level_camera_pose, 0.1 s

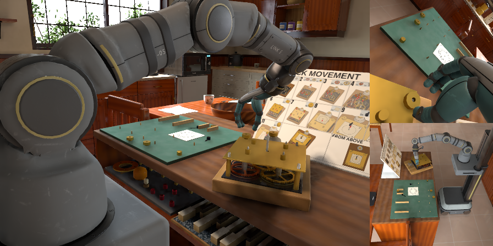R 179 201 731, 0 100 0, -67 0 74, 32, tips 12 17 104, 20 62 105, 5 62 105. Base. Camera 323, 0 26 97, 100 -1 0
R545550433500600500433500574032t500500500i500500500m500500500 B500500500

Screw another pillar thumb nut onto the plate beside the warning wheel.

R544554432500600500433500574032i500500499
